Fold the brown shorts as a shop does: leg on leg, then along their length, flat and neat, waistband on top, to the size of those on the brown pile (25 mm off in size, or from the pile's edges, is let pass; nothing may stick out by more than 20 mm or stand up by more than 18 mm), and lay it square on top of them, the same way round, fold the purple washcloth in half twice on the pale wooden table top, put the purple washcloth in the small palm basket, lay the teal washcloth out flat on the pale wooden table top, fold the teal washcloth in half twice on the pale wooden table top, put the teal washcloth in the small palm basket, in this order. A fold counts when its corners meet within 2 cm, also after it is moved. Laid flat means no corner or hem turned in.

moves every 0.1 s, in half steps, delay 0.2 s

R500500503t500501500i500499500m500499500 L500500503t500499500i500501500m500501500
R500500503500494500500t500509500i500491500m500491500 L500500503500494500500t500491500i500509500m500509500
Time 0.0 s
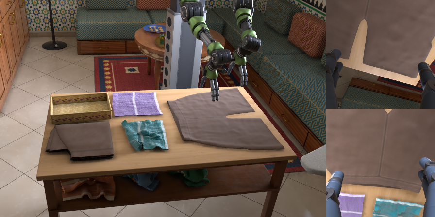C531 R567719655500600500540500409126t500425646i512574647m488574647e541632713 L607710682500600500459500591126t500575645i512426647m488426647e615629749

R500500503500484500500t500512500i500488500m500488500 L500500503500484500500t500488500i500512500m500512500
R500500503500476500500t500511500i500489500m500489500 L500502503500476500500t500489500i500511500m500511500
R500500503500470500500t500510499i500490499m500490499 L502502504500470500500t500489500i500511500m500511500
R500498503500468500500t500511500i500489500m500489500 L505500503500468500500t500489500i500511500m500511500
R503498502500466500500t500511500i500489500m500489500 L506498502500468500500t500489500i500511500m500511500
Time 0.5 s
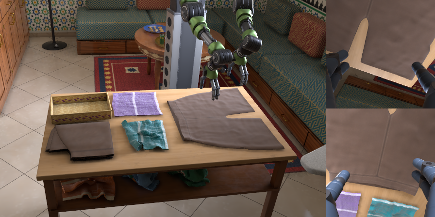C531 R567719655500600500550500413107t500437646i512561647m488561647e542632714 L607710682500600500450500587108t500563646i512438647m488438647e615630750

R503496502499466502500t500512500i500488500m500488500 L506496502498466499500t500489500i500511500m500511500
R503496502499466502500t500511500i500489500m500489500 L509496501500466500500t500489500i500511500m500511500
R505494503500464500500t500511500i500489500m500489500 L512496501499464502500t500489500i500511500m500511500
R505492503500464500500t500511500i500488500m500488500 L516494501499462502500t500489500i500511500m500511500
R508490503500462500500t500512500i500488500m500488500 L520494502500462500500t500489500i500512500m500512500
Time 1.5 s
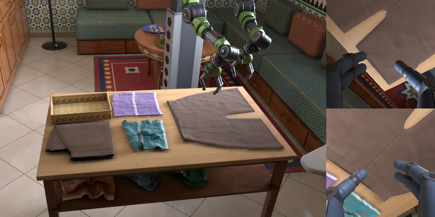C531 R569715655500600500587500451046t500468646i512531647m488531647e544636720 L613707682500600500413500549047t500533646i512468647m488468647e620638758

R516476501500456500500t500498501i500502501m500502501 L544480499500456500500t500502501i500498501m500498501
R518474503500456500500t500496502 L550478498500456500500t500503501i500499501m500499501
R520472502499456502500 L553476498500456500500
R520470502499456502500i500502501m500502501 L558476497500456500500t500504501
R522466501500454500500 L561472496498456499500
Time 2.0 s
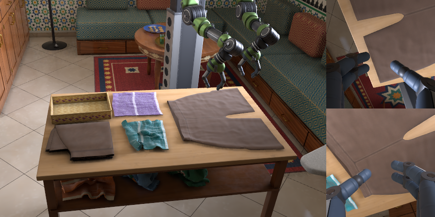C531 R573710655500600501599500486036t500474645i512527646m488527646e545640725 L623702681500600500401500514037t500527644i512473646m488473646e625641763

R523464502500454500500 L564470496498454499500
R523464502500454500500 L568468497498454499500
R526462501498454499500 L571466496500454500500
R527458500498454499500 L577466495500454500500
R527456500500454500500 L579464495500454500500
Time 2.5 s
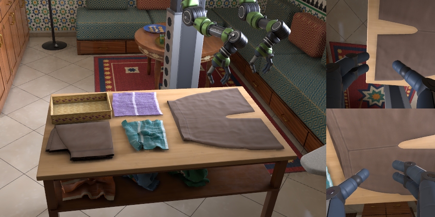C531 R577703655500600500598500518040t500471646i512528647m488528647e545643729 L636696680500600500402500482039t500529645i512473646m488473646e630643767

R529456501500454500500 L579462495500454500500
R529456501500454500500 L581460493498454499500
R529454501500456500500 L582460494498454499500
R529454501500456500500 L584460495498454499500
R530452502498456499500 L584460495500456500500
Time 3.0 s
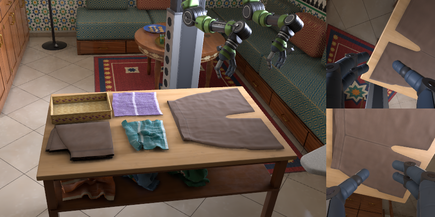C531 R584691655500600500583500555040t500471646i512528647m488528647e546644733 L656687678500600500417500445040t500529645i512473646m488473646e636642767

R529454501498454499500 L584462495500456500500
R529454501500456500500 L583462493500456500500
R529456501500456500500 L582462494501456498500
R529456501500458500500 L578460494500458497500
R526458501498458499500 L577462495498458499500
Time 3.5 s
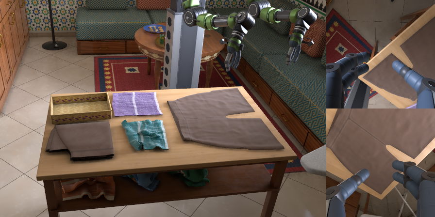C531 R591681654500600500559500581040t500471646i512528647m488528647e547644734 L675678676499600500441500419040t500529645i512473646m488473646e644638766

R524458500498458499500 L572464495498458499500
R522460501500460500500 L571466496500460500500
R522462501500460500500 L564468496500460500500
R522466501501462498500 L561470496500462500500
R519470501501462498500 L556474497500462497500
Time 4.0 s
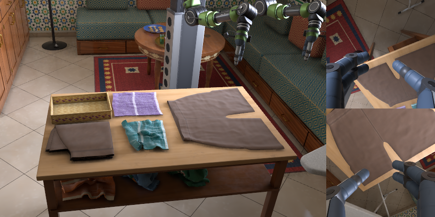C531 R598671654500600500530500595040t500471646i512528647m488528647e549644734 L693669675499600500470500404040t500529645i512473646m488473646e651633763

R516472501500464500500 L550476498500464497500
R513476502500464500500 L543478498500464497500
R512478501498466499500 L538480498500466500500
R510482500500466500500 L531482497500466500500
R507486500500468500500 L526486498500468500500
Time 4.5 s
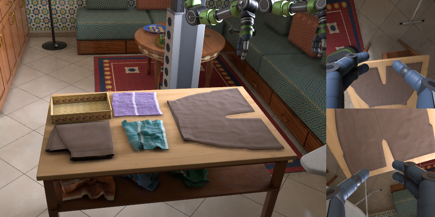C531 R602664654500600500501500600040t500471646i512528647m488528647e550643733 L705664674500600500499500400040t500529645i512473646m488473646e656629761

R504488501501470498500 L517492500501470498500
R502492501501470498500 L512494501500470497500
R499496502500476497500 L504496501498478499500
R499500502 L499498502498488499500
R498502503500496500500
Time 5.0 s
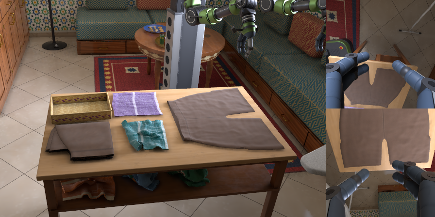C531 R604661654500600500476500597040t500471646i512528647m488528647e550642732 L710661673500600500524500403040t500529645i512473646m488473646e657626760

hold
hold
hold
hold
hold
R495502504 L495500504
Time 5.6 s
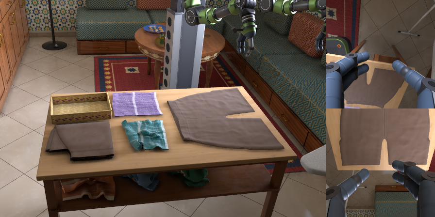C531 R604661654500600500473500596040t500471646i512528647m488528647e549642732 L711661673500600500527500404040t500529645i512473646m488473646e657627760

hold
L495500504
hold
R497500500
hold
B500499498
B501490490
B501475475
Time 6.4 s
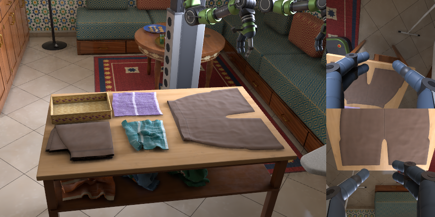C531 R604661654500600500473500596040t500471646i512528647m488528647e549643732 L710661674500600500527500404040t500529645i512473646m488473646e657627760

B501461460
B501452450
B501448447
B501452451
B501463462
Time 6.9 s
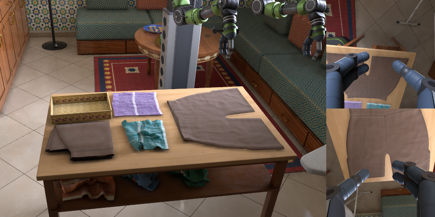C531 R573661644499600500484500599040t500471646i512528647m488528647e526643727 L681662651500600499516499401040t500529645i512473646m488473646e636627743

B501479477
B502493492
B508500500
B519499501
B530495500
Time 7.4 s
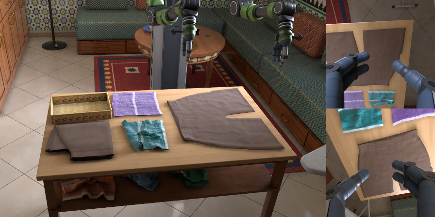C531 R534661636501600500496500600040t500471646i512528647m488528647e500643725 L642660631501600500504500400040t500529645i512473646m488473646e612627727

B537492500
B539490500
B536491499
B528494500
B517497501
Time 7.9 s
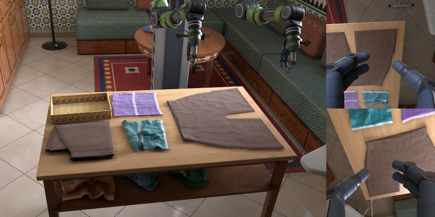C531 R537661622500600500495500600040t500471646i512528647m488528647e501642708 L645661617500600500504500400040t500529645i512473646m488473646e612626711

B506499501
hold
hold
hold
hold
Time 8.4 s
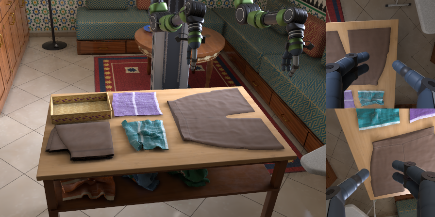C531 R537661612500600500495500600040t500471646i512528647m488528647e500643700 L645661607500600499504499400040t500529645i512473646m488473646e612628703

hold
hold
hold
hold
hold
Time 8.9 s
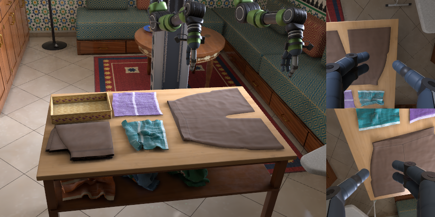C531 R536662610500600501496499600040t500471646i512528647m488528647e501643700 L644662605500600500504500400040t500529645i512473646m488473646e612627702

hold
hold
hold
R497506500 L497506500
R498514503e502508494 L498514503e501508496
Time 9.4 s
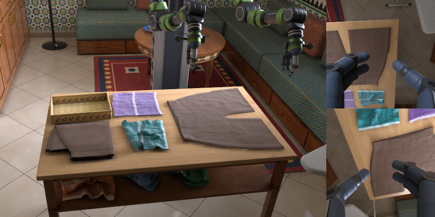C531 R536661612500600500495500600040t500471646i512528647m488528647e501643700 L644661606500600499504499400040t500529645i512473646m488473646e612627703

R499524504e502520494 L498524506e502518494
R499534504e503532492 L499534504e502530494
R499542502e503538492 L499542502e502536494
R497554500e502544494 L497552500e502542494
R497562500e501548496 L497560500e501544496
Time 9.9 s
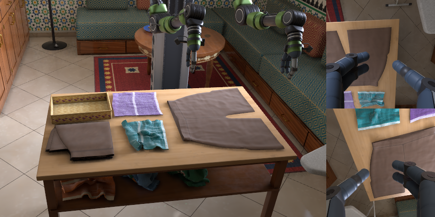C531 R536665611500600500495500600040t500471646i512528647m488528647e501646700 L644665606500600500504500400040t500529645i512473646m488473646e612631703

R496560502e501548496 L498560503e501546496
R498558503e501548496 L498556503e501546496
R498552503e502546494 L498552503e502544494
R499552502e502546494 L498550503e502542494
R499548502e503544492 L498548503e502542494
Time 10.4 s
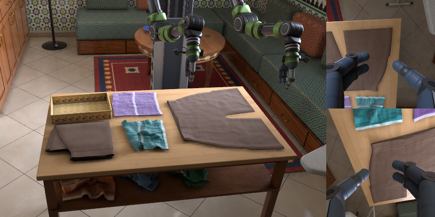C531 R536678611500600500495500600040t500471646i512528647m488528647e500658700 L644678606500600500504500400040t500529645i512473646m488473646e612642703

R499550502e503544492 L499548502e502542494
R499552502e502546494 L499550502e502542494
R499550502e502546494 L499550502e502542494
R498552503e502546494 L498550503e502544494
R498550503e502546494 L498548503e502544494
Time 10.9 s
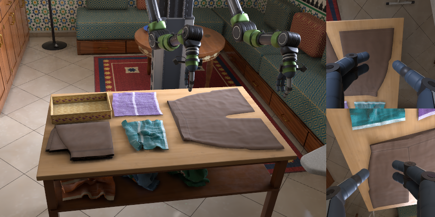C531 R536689611500600500495500600040t500471646i512528647m488528647e500669700 L644689606500600500504500400040t500529645i512473646m488473646e612654703

R498552503e502546494 L496550502e502544494
R499550502e503544492 L497550500e502542494
R497548500e503544492 L499548502e502542494
R497548500e503544492 L499548502e502542494
R499550502e502546494 L499550502e502544494
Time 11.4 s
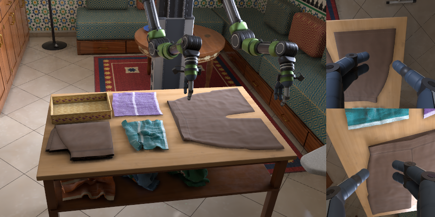C531 R536701611500600500495500600040t500471646i512528647m488528647e500681700 L644701606500600500504500400040t500529645i512473646m488473646e612665703

R499552502e502546494 L498550503e502544494
R499552502e502546494 L498550503e501544496
R499550502e502544494 L498548503e502542494
R498550503e502544494 L499550502e502542494
R498550503e502544494 L499550502e502542494
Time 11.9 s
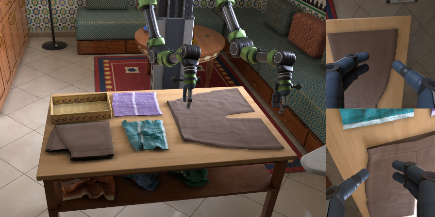C531 R536712611500600500495500600040t500471646i512528647m488528647e500692700 L644712606500600500504500400040t500529645i512473646m488473646e612676703

R499548502e502544494 L499548502e502542494
R499548502e503544492 L499548502e502542494
R499548502e503544492 L497548500e502544494
R499546502e503546492 L497546500e502544494
R497540500e504544491 L496538502e502542494
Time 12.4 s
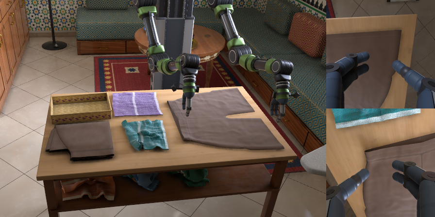C531 R536723611500600500495500600040t500471646i512528647m488528647e500703700 L644723606500600500504500400040t500529645i512473646m488473646e612687703

R497530500e504532491 L498528503e502530494
R497518500e503516492 L499516502e502516494
hold
hold
R498502503
